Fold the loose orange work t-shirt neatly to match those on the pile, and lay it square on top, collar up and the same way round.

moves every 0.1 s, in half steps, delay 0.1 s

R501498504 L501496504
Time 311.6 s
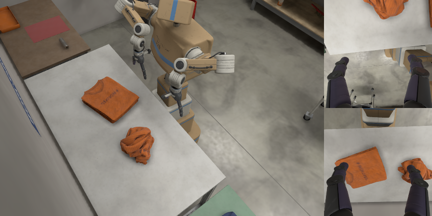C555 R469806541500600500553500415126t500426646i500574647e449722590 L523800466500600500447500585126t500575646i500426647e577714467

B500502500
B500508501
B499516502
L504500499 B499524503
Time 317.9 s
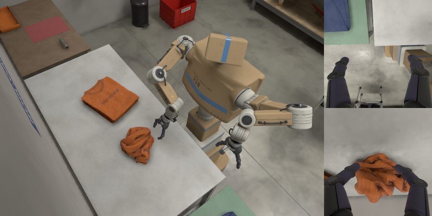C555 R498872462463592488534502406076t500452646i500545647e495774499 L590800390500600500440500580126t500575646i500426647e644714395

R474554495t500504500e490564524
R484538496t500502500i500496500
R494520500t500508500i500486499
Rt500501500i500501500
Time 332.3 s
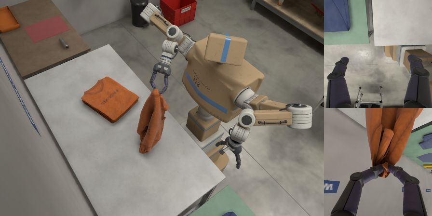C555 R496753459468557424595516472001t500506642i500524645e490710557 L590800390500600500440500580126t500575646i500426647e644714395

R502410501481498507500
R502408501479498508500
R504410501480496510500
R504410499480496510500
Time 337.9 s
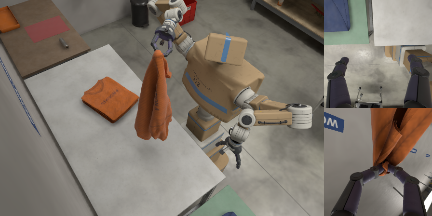C555 R498690456468510406593523471001t500506642i500524645e498705566 L590800390499600501439499579126t500575646i500426647e645716394

L483522519524464518500e530526489
L474528526536452523500e541542482
L464530535546442529500e550562478
L452528545556436530500e554574476
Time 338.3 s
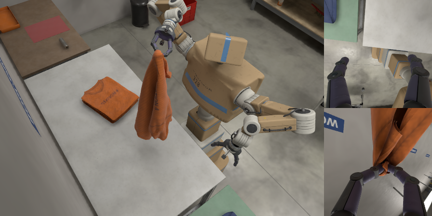C555 R498690456468510406593523471001t500506642i500524645e498705566 L585806395482597519421474555126t500575646i500426647e653724391

L441520554569432530500e551588475
L432508559579432528500e545598475
L423496566588434525500e535610476
L424482563593444519500
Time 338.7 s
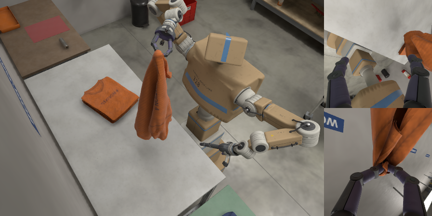C555 R498690456468510406593523471001t500506642i500524645e498705566 L568809408444566549419445481126t500575646i500426647e662744385

L428470560594454515500
L435464556592462509500
L444460551589470506500
L454462542580480504500
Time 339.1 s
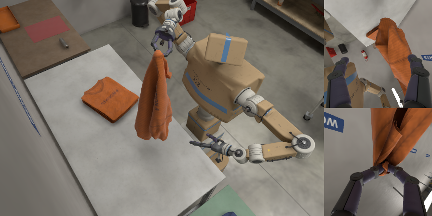C555 R498690456468510406593523471001t500506642i500524645e498705566 L554801419424524561434471430126t500575646i500426647e662764382

L466466535565488502500e486568494
L478474525548492501500e484544496
L486480516529496500500e486522496
L494492510515498500500
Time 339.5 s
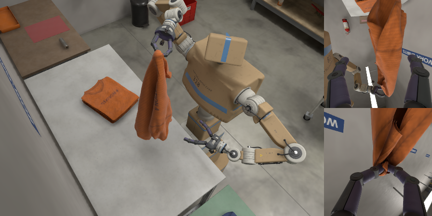C555 R498690456468510406593523471001t500506642i500524645e498705566 L548795424421502561439497421126t500575646i500426647e659774381

hold
hold
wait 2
L501496504
L502494506
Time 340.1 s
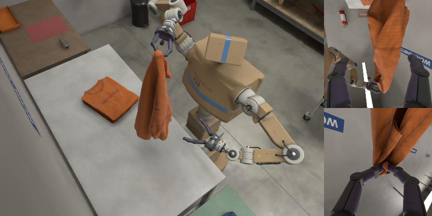C555 R498690456468510406593523471001t500506642i500524645e498705566 L548795425420500560440500420126t500575646i500426647e659775381

hold
hold
R499498504498502501500 L499498504t500499500i500501500
R494500508498506501500 L490500509500498500500t500488500i500512500
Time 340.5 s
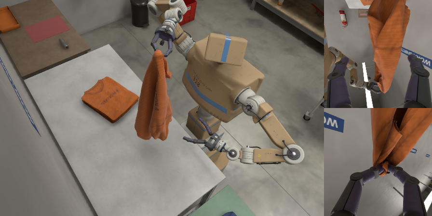C555 R498690456468510406593523471001t500506642i500524645e498705566 L548795425420500560440500420126t500574646i500426647e659774381

R484504511500512500500 L480502512500494500500
R473508514500518500500 L468504518500490500500t500490500i500511500
R465512516500524500500 L456506521500486500500t500493500i500511500
R464514519500526500500 L452508522500486500500t500494500i500504500
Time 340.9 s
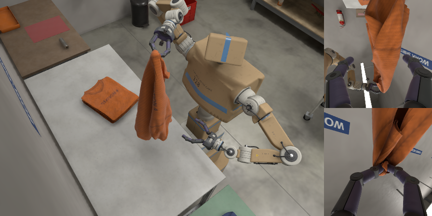C555 R493692458458510410589522461001t500506642i500524645e500704565 L543796427417500556444500417105t500562646i500439647e655782380

R466514518500526500500 L452508522500486500500t500495500i500504500
R463512517500528500500 L453508524499486498500t500499500i500501500
R463512517500528500500 L453506524498484499500t500496501i500516500
R463514517500528500500 L452508522498484499500t500499500i500503500
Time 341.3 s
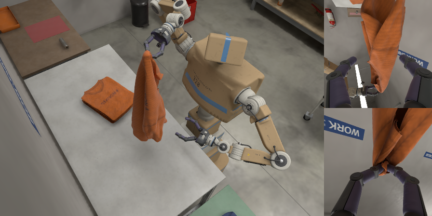C555 R484695461440510420579522443001t500506643i500523645e503701562 L531798432411500546454500411091t500556647i500448647e646794381

R464514519500528500500 L452508522500484500500t500496500i500506500
R463512517500528500500e529484484 L454508521500484500500t500499499i500495499
R463512517500528500500t500524481e537480485 L453508524500484500500
R464512519500528500500e539482483 L453508524500486500500
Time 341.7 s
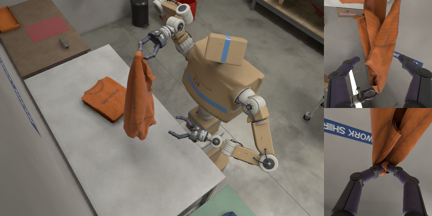C555 R476698464428511432568522431001t500505643i500523645e509698559 L521800435407500538462500407086t500553646i500450647e636806385

R464512519498526501500e538484479 L452508522499486498500i500498500
R465512516499526502500e537486475 L452508520499484498500
R463512517501528502500e534488467 L452508522500484500500
R463512517500528500500e528492461 L453508524500484500500
